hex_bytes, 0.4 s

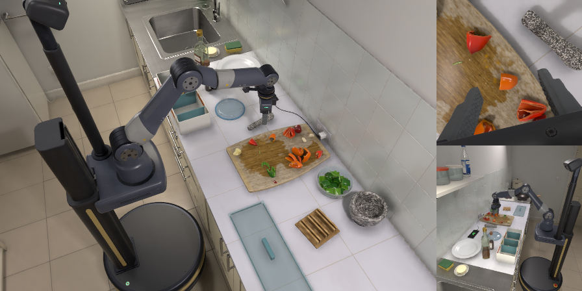R 160 1076 1056, 0 100 1, 3 -1 100, 67. Base. Camera 1226, -3 77 64, 100 4 0

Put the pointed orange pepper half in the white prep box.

723757803809808831646800800800
